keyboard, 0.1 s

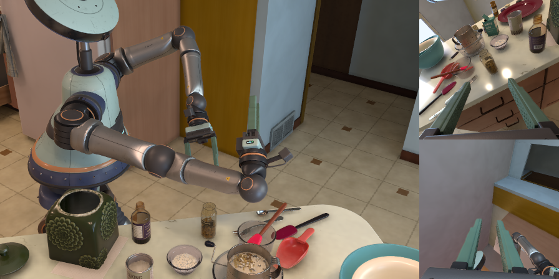R 134 556 1141, 4 -55 84, 31 80 51, 28. L 10 844 1289, 12 52 -85, -95 31 5, 72. Camera 982, 2 50 86, 100 -4 0

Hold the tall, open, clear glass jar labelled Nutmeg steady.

R> d13 f16 w9 k6 e3 j1 L> d1 f5 s7 k2 q1 j2
